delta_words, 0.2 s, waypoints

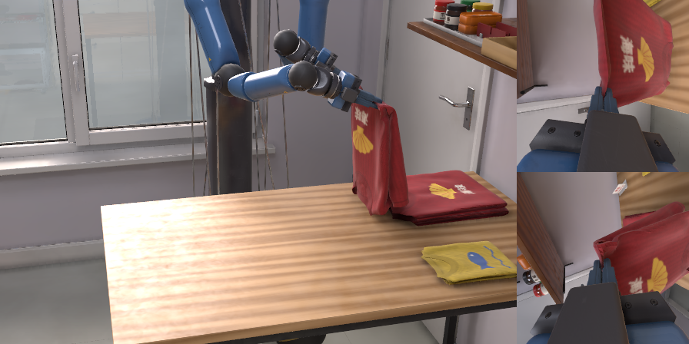R 323 574 1848, 91 38 19, -37 93 -8, 6. L 273 575 2028, 84 50 -20, -50 86 6, 6. Base. Camera 944, 0 39 92, 100 -1 0

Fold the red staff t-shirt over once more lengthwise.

R left 5 up 2 tipaway 0 close 1 L left 6 up 2 away 1 tipaway 0 close 2 B486468500
